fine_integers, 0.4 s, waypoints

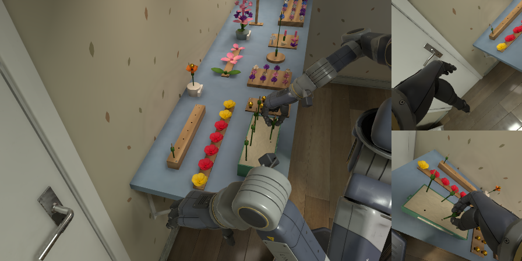R 384 -102 158, 0 0 -100, 97 25 0, 9, tips 15 34 125, 23 59 125, 6 57 125, -10 40 65, -21 39 58. L 334 421 303, 0 0 -100, -100 0 0, 96, tips 15 12 123, 21 -106 124, 4 -106 125, -13 -107 122, -28 -104 102. Base. Camera 148 676 872, 43 -59 -69, -84 -54 -6
38405,-10224,15812,-19206,-24826,7,886,1508,3427,12454,2337,5911,12546,640,5713,12502,-962,4031,6466,-2119,3934,5839,33427,42148,30304,22206,-22204,-27,9600,1504,1200,12308,2110,-10567,12423,401,-10620,12530,-1255,-10690,12154,-2815,-10437,10222,0,0,0

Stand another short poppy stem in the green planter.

38133,-10200,15089,-19200,-24811,51,695,1511,3534,12429,2321,5852,12527,637,5625,12546,-999,3993,6492,-2101,3934,5828,33423,42204,30285,22214,-22211,-21,9600,1501,1199,12308,2112,-10567,12423,401,-10620,12530,-1257,-10690,12154,-2817,-10436,10223,1,-1,0
